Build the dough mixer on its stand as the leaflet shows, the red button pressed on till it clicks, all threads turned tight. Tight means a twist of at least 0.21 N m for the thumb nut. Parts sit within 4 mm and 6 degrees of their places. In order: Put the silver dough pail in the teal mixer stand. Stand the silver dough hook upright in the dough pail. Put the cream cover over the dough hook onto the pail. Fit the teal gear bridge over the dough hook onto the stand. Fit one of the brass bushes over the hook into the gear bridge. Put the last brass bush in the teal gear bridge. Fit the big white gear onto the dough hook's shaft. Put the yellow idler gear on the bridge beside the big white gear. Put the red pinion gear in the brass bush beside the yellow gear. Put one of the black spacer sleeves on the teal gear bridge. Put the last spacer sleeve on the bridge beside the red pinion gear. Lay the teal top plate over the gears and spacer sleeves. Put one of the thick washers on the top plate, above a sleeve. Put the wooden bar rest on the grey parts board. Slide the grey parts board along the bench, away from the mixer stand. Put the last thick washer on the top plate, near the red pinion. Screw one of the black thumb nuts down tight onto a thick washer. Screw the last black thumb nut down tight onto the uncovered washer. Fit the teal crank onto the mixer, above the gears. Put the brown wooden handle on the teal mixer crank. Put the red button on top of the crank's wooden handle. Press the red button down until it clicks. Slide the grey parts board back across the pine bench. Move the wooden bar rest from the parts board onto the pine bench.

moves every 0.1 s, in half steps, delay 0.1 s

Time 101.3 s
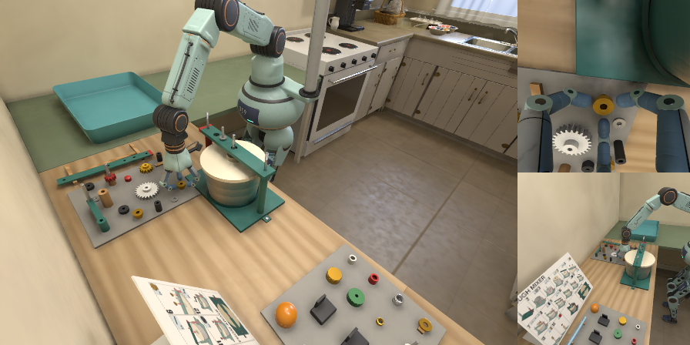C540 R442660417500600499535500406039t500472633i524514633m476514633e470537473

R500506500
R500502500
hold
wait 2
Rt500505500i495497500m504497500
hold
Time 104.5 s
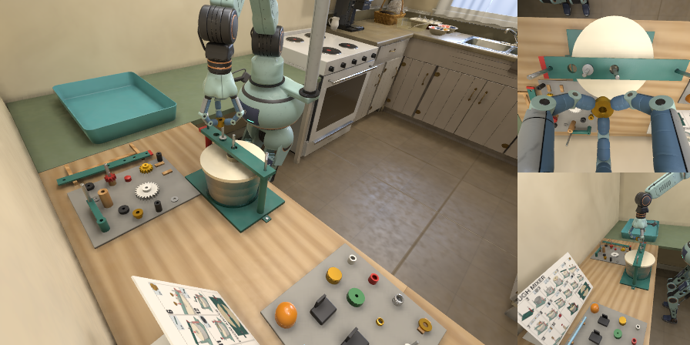C540 R479596418499600500525500403024t500478632i517509632m484509632e494498495

R530518500
R506526500
R500516500
hold
hold
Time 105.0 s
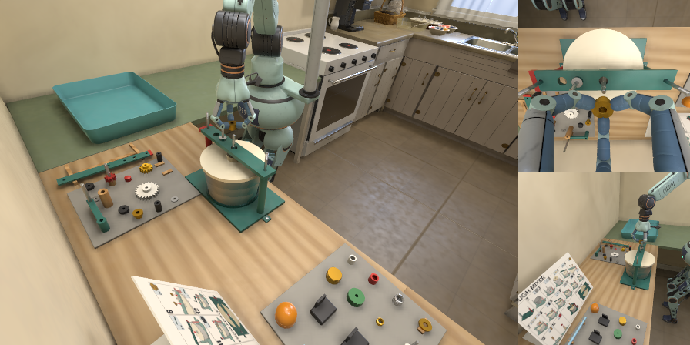C540 R485599418500600500523500403023t500478632i516509631m484509632e497498495

Rt500511494i486491491
hold
hold
R500502500
R500506500
R502510502
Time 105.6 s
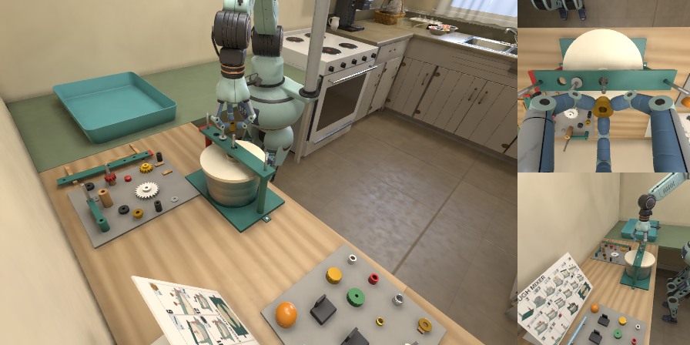C540 R486600418500600499523499403023t500478632i517509632m484509632e497498494

R502510502
R502510502
R502510500502500500500t500511493m513491491
R502510500
R502510500
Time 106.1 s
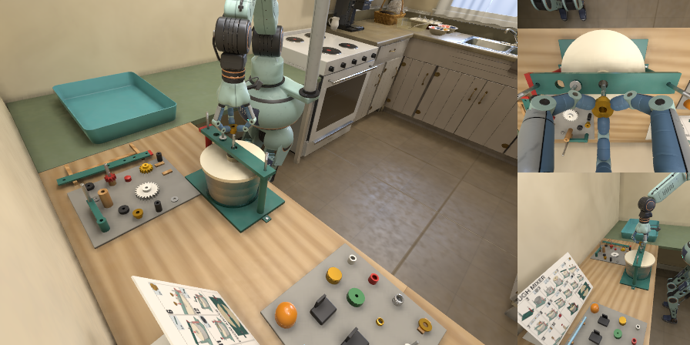C540 R486603418500600500523500403023t500478632i517509632m484509632e497499494

R502510502
R502510502
R500508500
R500506500
R500506500
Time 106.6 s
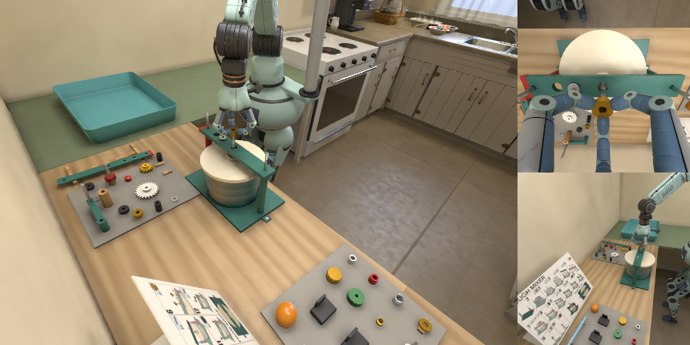C540 R486605418500600500523500403023t500478632i516509632m484509632e497499493

R500510502
R500510502
R500510500
R500510500
R500512500
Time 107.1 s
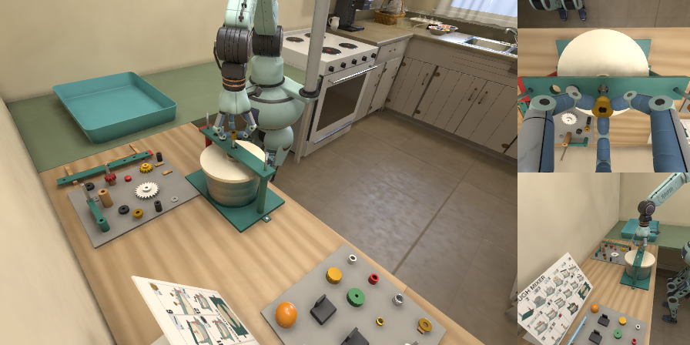C540 R486608419500600500523500403023t500478632i516509632m484509632e497500492

R500510500
R500510500
R500512502i487490491m513491491
R500512502
R502510500
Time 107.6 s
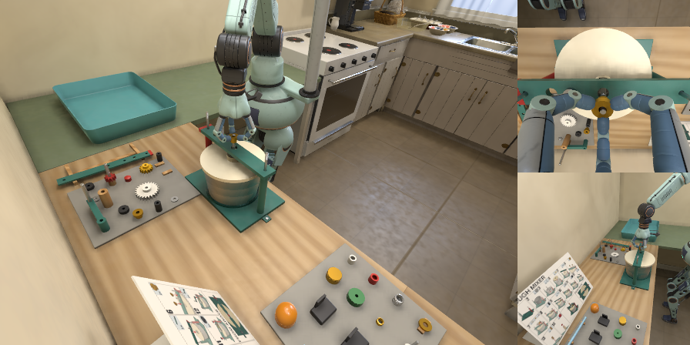C540 R486611419500600500523500403023t500478632i517509632m484509632e497501490

R502510500
R500512502
R498512502
R500510500
R500508500
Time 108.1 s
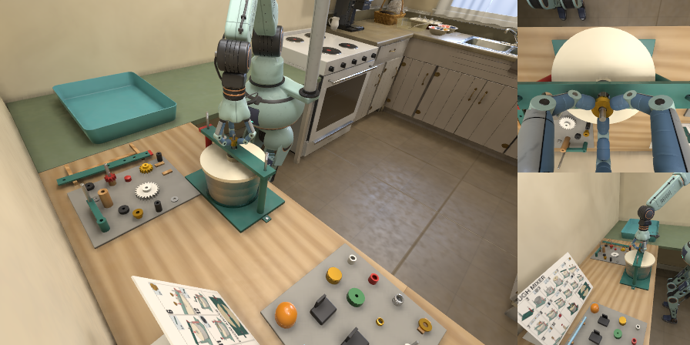C540 R486614419500600500523500403023t500478632i517508632m484509632e496502489

R500506500
R500508500
R500510500
R500510500
R500508500
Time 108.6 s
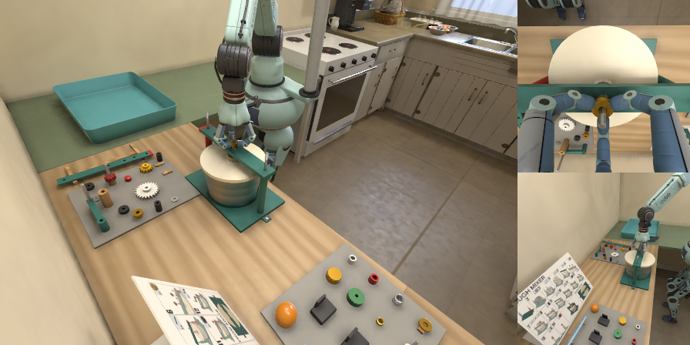C540 R487617419500600500523500403023t500478632i517508632m484509632e496503488

R500500500
hold
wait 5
R502500500
R502500500500502500500
Rm512491491
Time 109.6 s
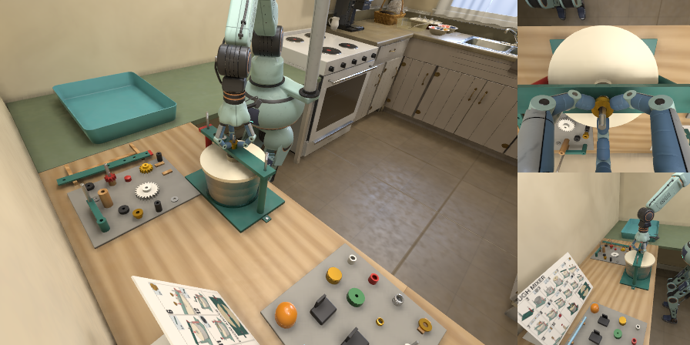C540 R487617419500600500523500403023t500478632i517508632m484508632e496503488

hold
R498500500
R498502498
R500502498
R502500498
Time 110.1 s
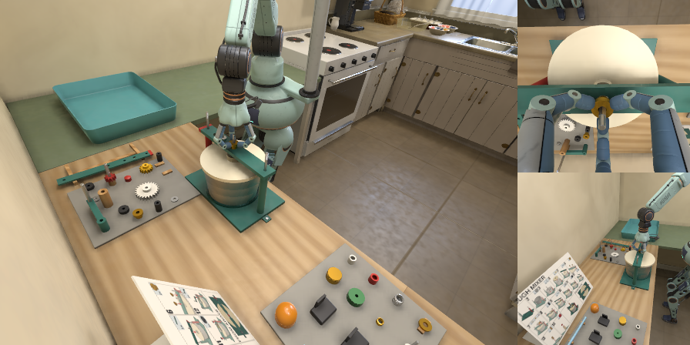C540 R487617419500600500522500402023t500478632i517508632m484508632e496503488

hold
R502500500
hold
R502502502
hold
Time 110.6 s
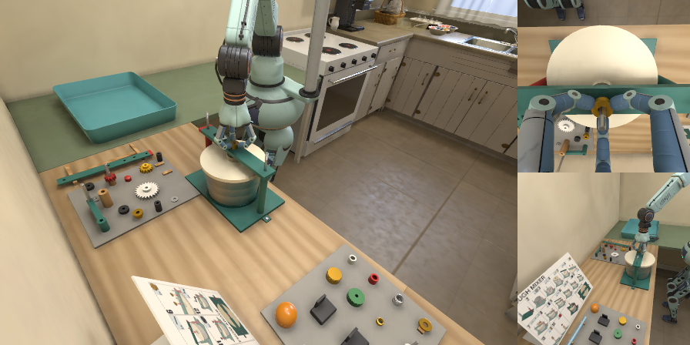C540 R487617419500600500522500402023t500478632i517508632m483508632e496503488

R500500502
R500500502
R500500502
R498502502
hold
R498500500
R500500498
hold
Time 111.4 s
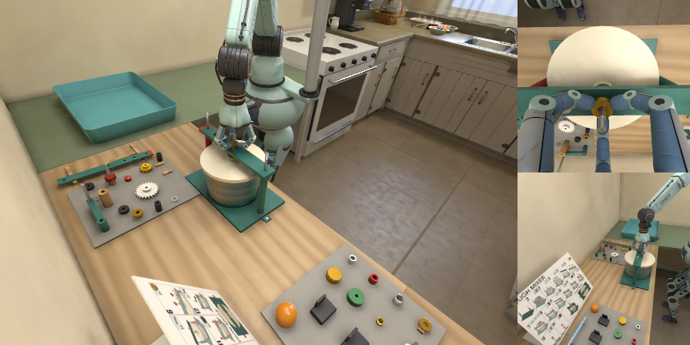C540 R487618419500600500522500402023t500478632i517508632m483508632e496503488

hold
Rt500512492i488491492m512491491
R500498500500490500500
R500498500498476500500
R500500500498468500500
R500500500500466502500
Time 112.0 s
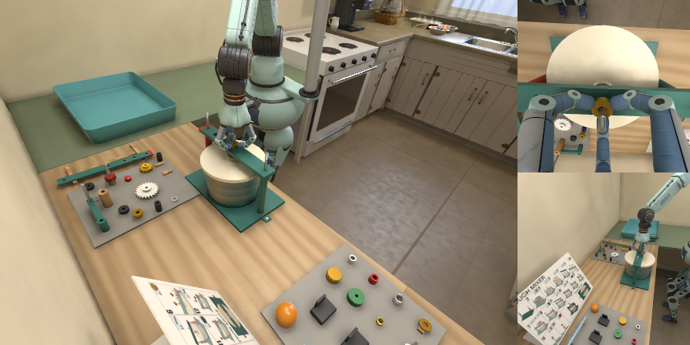C540 R487618419500600500533500406023t500478632i517508632m483508632e496503488

R502502500502474502500
R502504500500488500500
R500508500
R500510500
R500500500
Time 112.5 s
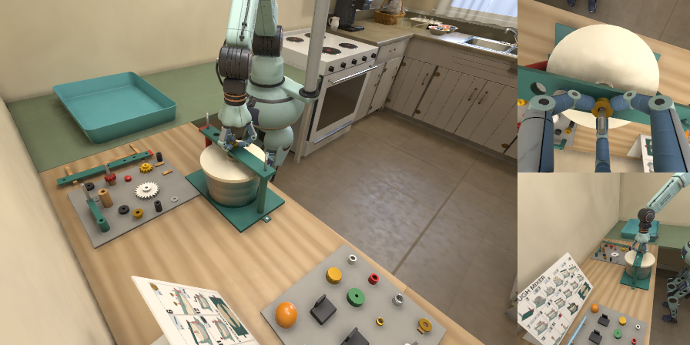C540 R487618419500600500548500412023t500478631i517508632m483507631e496503488

R500498500m511493493
hold
hold
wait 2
R500500500500502500500
R500500502502514500500
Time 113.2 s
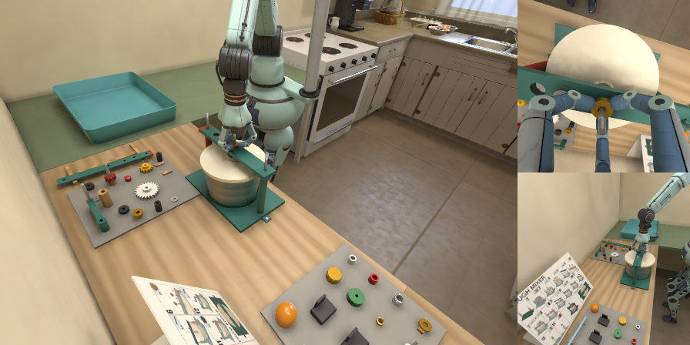C540 R487618419500600500547500412023t500478631i517508632m484507631e496503488

R498500502502528500500
R498502500500524500500
R500504500
R500506500
R500506500
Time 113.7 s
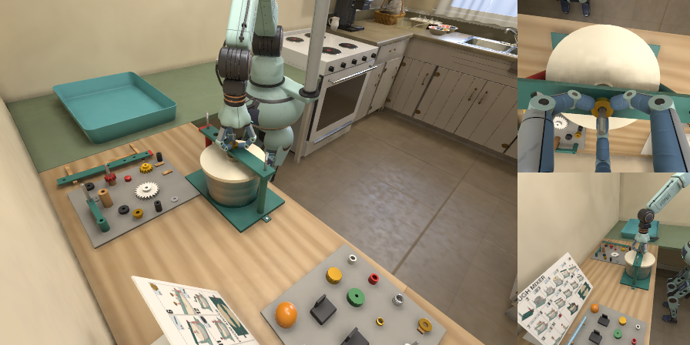C540 R487619419500600500534500406023t500478631i517508632m484507631e496504487

R500504500
R500502500
R500502500
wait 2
R500500500t500507496i493494495m506496496
Rt500501500i499499500m501499500
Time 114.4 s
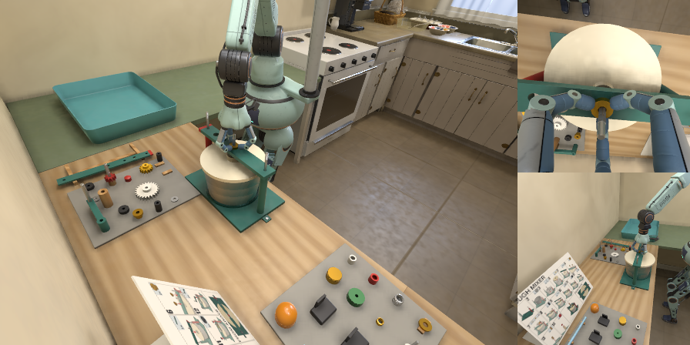C540 R487620419500600500534500406023t500478631i517508632m484507631e496504487

R500498500t500498500i501501500m499501500
R500494500t500496500i503502500m497502500
R500484500t500494500i507504500m494504500
R498470500500498500500t500494501i507505500m493505501
R492452500500490500500t500498501i504504500m495504501
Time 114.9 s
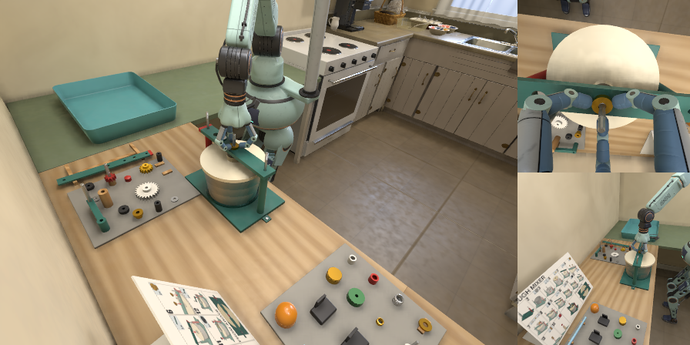C540 R487617419500600500534500406034t500473632i521511632m479510632e496503488

R484442500500478500500
R464446498500458500500t500502500m500501500
R444460498498440502500
R428476498498432504500
R420488498500430504500
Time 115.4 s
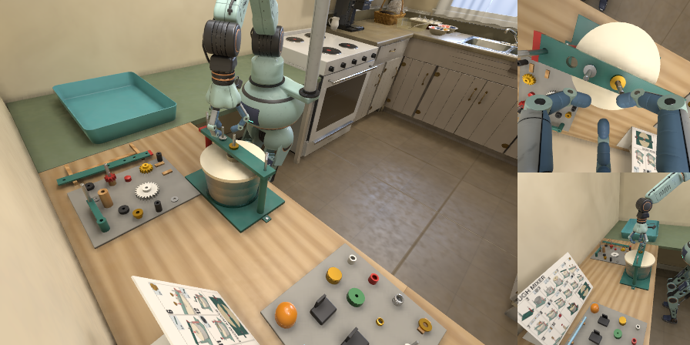C540 R477604419499600499566500425039t500472633i524514632m476513632e494499493

R416498496500430504500
R414504496498430504500
R414508498498430504500
R416512498500430506500
R422516498500430506500
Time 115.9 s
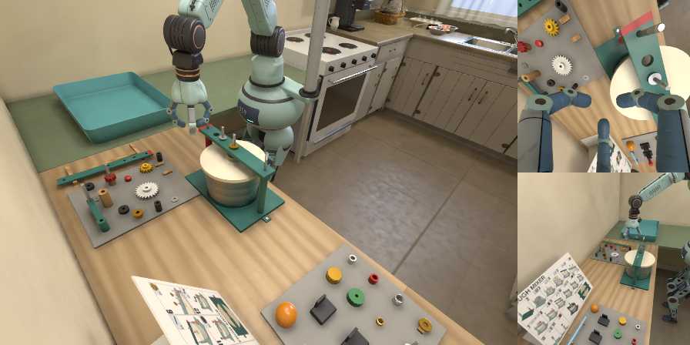C540 R454604418498600497598502482039t500472633i524514632m476514632e485503492

R430524498500432506500
R446534498498440506500
R462544500500452506500
R480542500500472504500
R494534500
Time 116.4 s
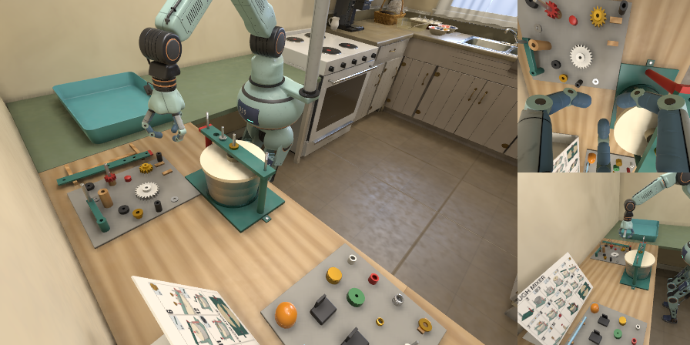C540 R438613418495600495593506535039t500472633i524514632m476514632e477509489

R500520500
hold
hold
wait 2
B500501500
B500505500
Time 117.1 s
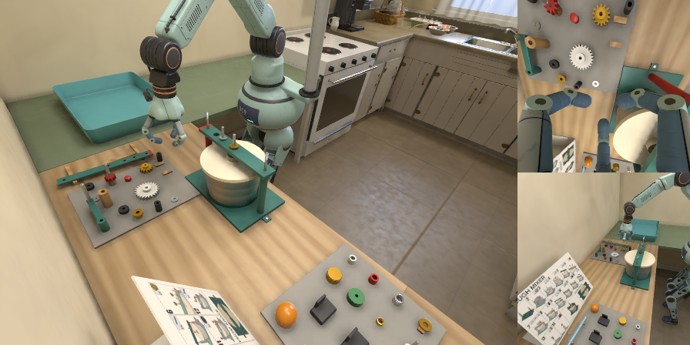C540 R438617418495600495593507536039t500472633i524514632m476514632e476511488

B500511499
B500518499
B501523499
B501527499
B500530498
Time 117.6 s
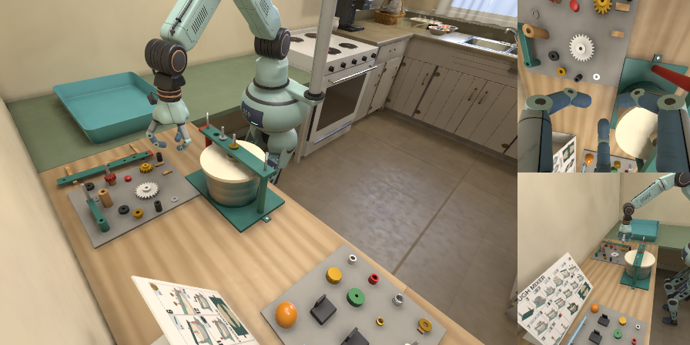C540 R444617410495600495593507536039t500472633i524514632m476514632e483511480

B500533498
B501534498
B501535499
B501534499
B500533498
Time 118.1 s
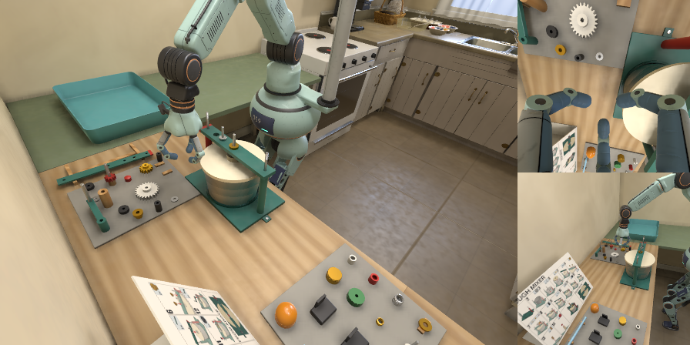C540 R455617398495600495593507536039t500472633i524514632m476514632e493511469

B500530498
B500527499
B501523499
B501518499
B500512499
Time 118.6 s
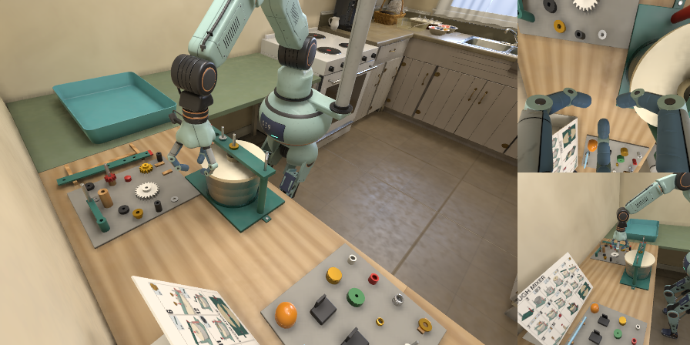C540 R465617387495600495593507535039t500472633i524514632m476514632e503511458

B500506500
hold
hold
hold
hold
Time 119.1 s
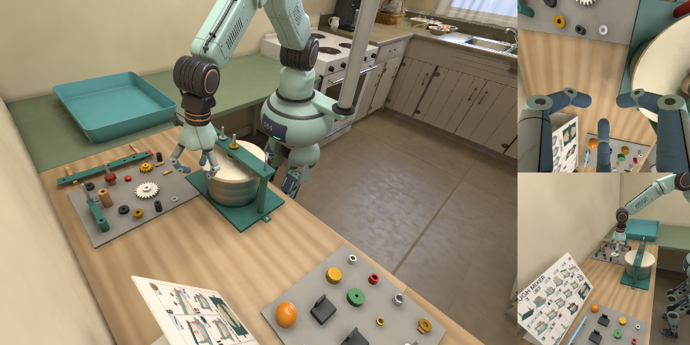C540 R466617386495600495593507535039t500472633i524514632m476514632e505511455

hold
R500484500
R492470500
R468472500
R440490498
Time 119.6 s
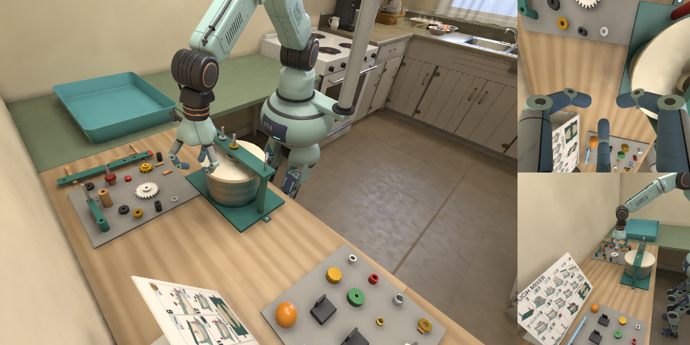C540 R465612386495600494593507535039t500472633i524514632m476514632e505510456

R414524496
R394550496
R390566498
R392572498
R398578498
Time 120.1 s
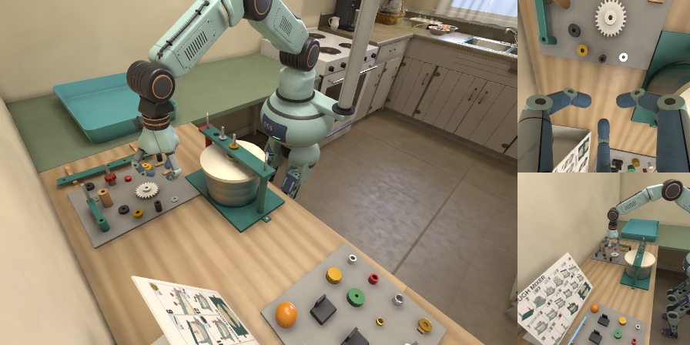C540 R439623385496600495593506535039t500472633i524514632m476514632e492524452

R404580498
R424582498
R446582498
R472564498
R490544500
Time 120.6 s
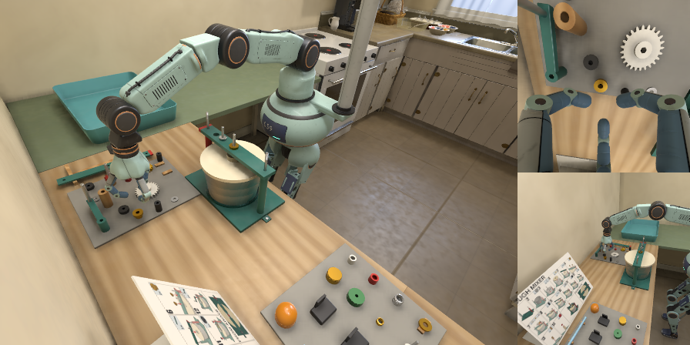C540 R419644385496600495593506535039t500472633i524514632m476514632e479554449

R498522500
hold
hold
hold
hold
R500512494498500502500
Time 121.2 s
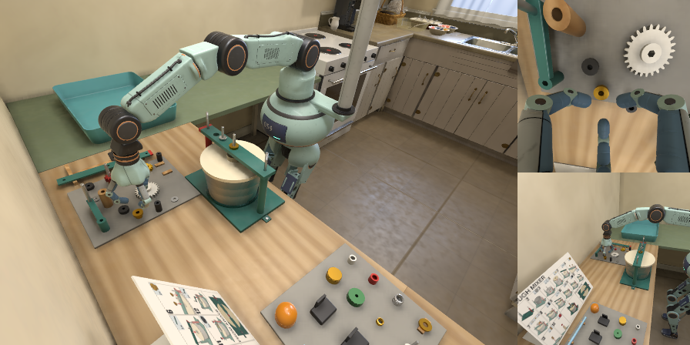C540 R418648385495600495593507535039t500472633i524514632m476514632e478559448

R498526492496500504500
R498540492496500504500
R496546494
R496540494
R498530498
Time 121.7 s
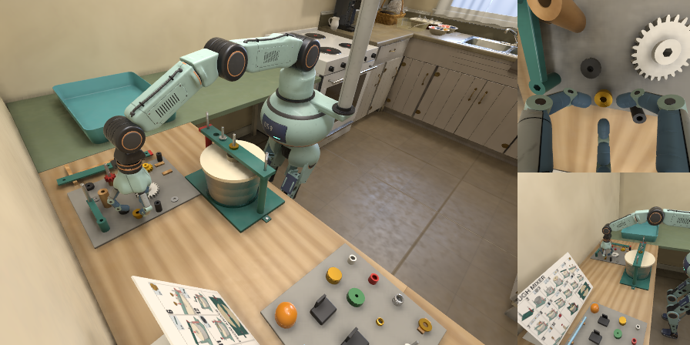C540 R417656383493599492593509535039t500472633i524514632m476514632e478564448

R500518498
R500510498
hold
hold
hold
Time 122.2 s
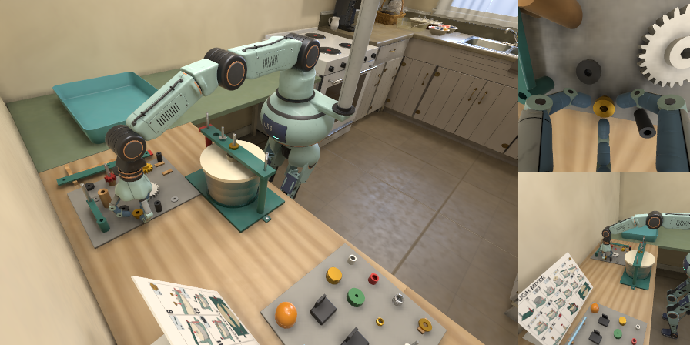C540 R417661382493599492593510535039t500472633i524514632m476514632e478570447

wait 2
Rt500505500i496498500m504498500
hold
Ri496498500m504498500
Rt500503500i496498500m504498500
Rt500503500i496498500m504498500
Rt500503500i496497500m504498500
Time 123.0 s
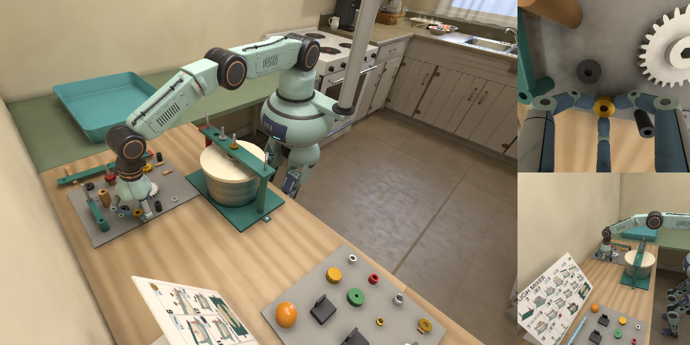C540 R417661382493599492593510535030t500477633i520512632m480511632e478570447

Rt500499500i501500500m502499500
Rt500503497i494496496m505497496
Rt500507495i488493492m511494492
Rt500508495
R500496502i490495494
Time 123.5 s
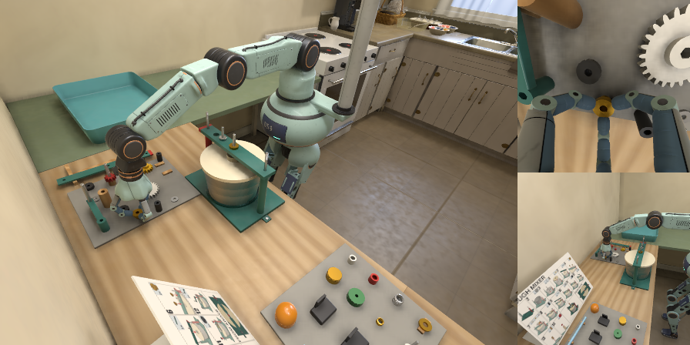C540 R417661382493599492593510535024t500479632i518510632m483509631e478570447

R500490502m510495495
R502476502
R506460506500502500500
R512442512500510500500
R524428524500526500500t500508496i488495493m511494493
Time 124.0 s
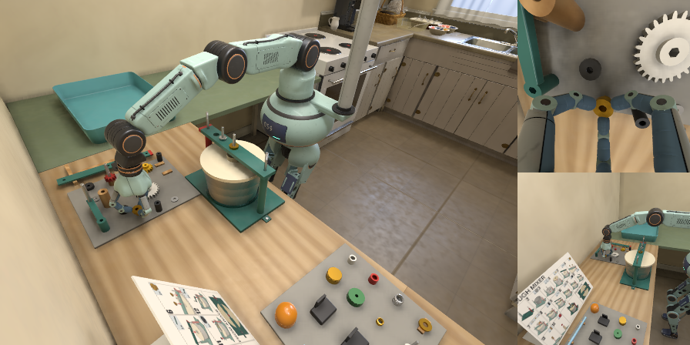C540 R418656383493599492593510534024t500479632i518509632m483509632e478563448

R540420538500540500500t500509495i487494492m513493492
R552418552500550500500t500510494i485493490m514492490
R562420560500554500500
R566424564502554498500
R566430566502550498500
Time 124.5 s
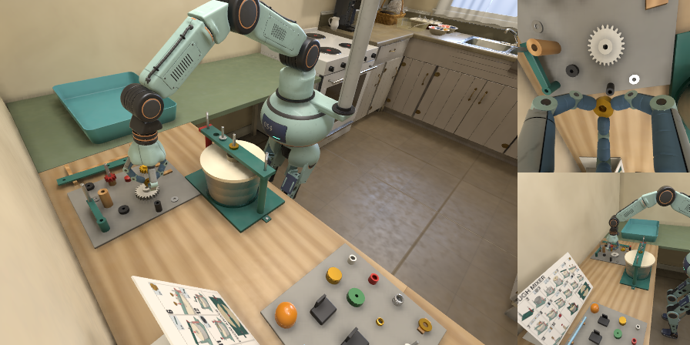C540 R431633396489599495599511492023t500480632i518509632m483509631e488523456

R568432568502550498500
R570432570502552498500
R572434570500552498500
R570438570500552498500
R572440572502554498500
